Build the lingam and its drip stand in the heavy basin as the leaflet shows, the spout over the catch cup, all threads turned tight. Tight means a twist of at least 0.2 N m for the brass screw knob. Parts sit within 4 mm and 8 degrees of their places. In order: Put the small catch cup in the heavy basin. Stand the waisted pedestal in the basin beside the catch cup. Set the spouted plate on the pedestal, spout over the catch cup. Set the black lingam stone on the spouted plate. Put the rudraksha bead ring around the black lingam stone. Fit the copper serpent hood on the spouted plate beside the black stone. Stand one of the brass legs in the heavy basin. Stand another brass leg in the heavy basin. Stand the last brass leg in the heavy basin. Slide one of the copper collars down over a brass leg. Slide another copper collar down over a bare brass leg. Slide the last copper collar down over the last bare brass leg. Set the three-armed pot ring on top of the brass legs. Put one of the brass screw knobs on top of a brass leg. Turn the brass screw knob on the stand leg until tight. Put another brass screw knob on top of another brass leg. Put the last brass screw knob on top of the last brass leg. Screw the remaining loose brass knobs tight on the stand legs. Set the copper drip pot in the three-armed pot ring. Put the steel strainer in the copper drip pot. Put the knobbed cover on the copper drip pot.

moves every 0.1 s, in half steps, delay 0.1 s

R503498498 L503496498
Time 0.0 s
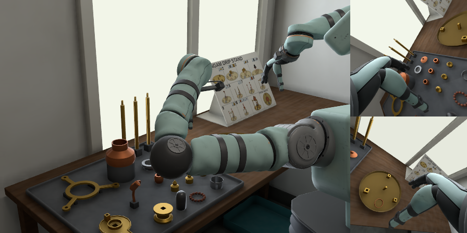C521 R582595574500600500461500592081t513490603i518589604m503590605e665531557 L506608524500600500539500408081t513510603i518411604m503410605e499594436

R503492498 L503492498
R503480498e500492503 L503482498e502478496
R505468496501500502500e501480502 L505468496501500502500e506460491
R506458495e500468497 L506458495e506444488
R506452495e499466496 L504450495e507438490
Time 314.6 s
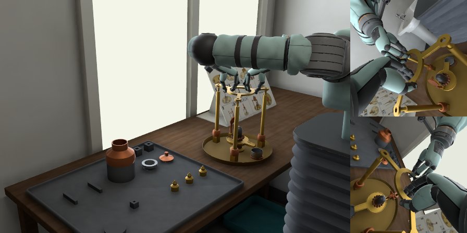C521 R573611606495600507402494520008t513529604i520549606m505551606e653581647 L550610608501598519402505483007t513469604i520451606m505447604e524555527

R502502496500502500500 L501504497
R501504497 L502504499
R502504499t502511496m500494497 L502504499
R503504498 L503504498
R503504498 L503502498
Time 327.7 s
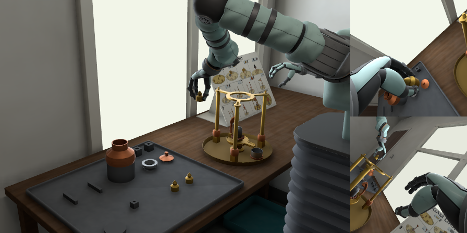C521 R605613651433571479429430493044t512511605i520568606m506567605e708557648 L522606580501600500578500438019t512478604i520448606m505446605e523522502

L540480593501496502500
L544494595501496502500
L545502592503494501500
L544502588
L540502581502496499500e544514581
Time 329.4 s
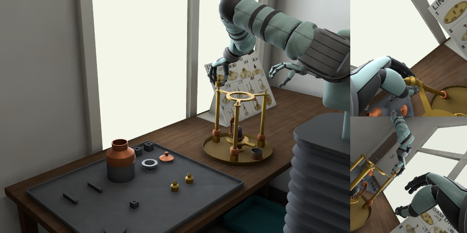C521 R606613651433571479429430493044t512511605i520568606m506567605e708557648 L543608627500600500583500444019t512478604i520448606m505446605e544529549

hold
hold
hold
L501500497
L502502499
L501502497
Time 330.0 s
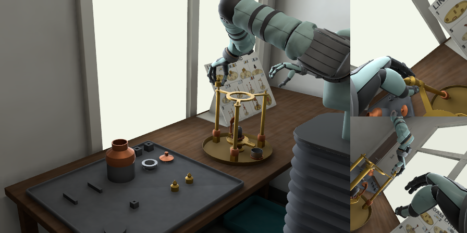C521 R606613651433571479429430493044t512511605i520568606m506567605e708557648 L543609626500600500583500444019t512478604i520448606m505446605e543530549

L501502497
L501502497
L500504496
hold
hold
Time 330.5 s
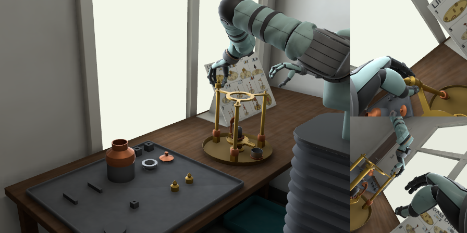C521 R606613651433571479429430493044t512511605i520568606m506567605e708557648 L543610627500600500583500444019t512478604i520448606m505446605e543531549

hold
L501500497
L501504497500504500500t501486497i499508498
L500502496500530500500
L500500496500558500500
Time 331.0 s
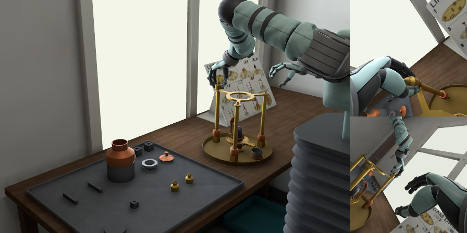C521 R606613651433571479429430493044t512511605i520568606m506567605e708557648 L543611627500600500580500440019t512478605i521448606m505446605e543531549

L500500496500582500500
L500500496499596498500e452526450
L501500494501596497500
L501500497502590499500
R502498499 L501500497502590499500e467586471
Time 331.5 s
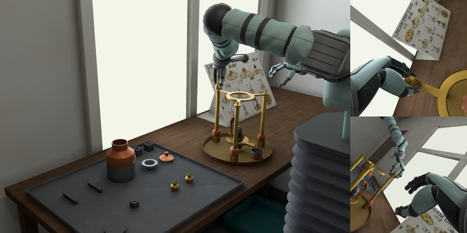C521 R605613651433571479429430493044t512511605i520568606m506567605e708557648 L543611626500600499513499401019t512478605i521448606m505446605e532537538

L500500496502594499500
L497500495502600499500
L498500497501604497500
L502500496501596497500t501493498i499504499m500503499
L502500496502582499500t499500500i500501500m500501500
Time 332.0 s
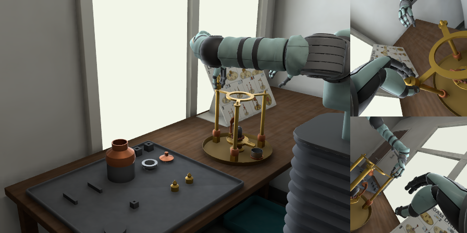C521 R605613651433571479428430493044t512511605i520568606m506567605e708557648 L543611626500600500429499430019t512478605i521448606m505446605e530559538

L502500496500550500500t500501500i500499500m500499500
L501498497500504500500t500501500i500498500m500498500
L498494497500468500500t500501500i500497500m500497500
L498494494500448500500t500502500i500497500m500497500
L498496494500432500500t500505499i499491499m500494500
